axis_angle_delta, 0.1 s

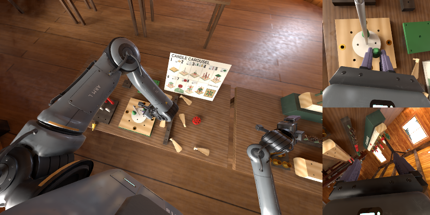R 620 -487 307, 73 -61 -31, 68 56 48, 94. L 372 250 125, 4 59 -81, 100 -4 2, 24. Base. Head 30 69. Camera 208 28 829, 31 18 -93, 50 -87 0

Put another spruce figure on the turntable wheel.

right position: 0.0 0.1 -0.1; rotation: 0.47 0.57 0.67 0.1
left position: -2.1 -0.6 -1.8; rotation: -0.27 0.71 0.65 0.7; gripper: 1.8
base: 0.0 0.0 0.0
